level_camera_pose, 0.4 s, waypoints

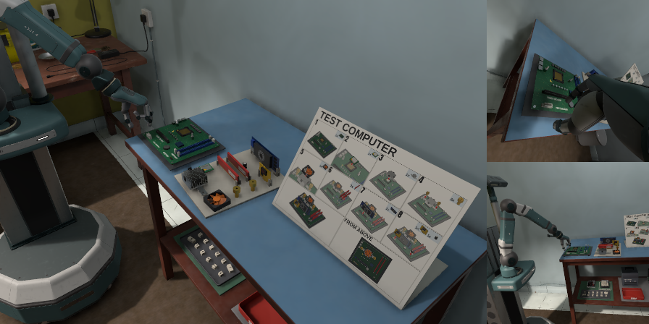R -347 648 1100, 4 100 -8, 100 -3 7, 28, tips 15 17 124, 15 77 125, 6 44 74. Base. Camera 735, 0 59 81, 100 0 0
R413662525504600492600497507028t500500500i500500500m500500500 B500500500

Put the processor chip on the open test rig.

R444665505521591463594492533028
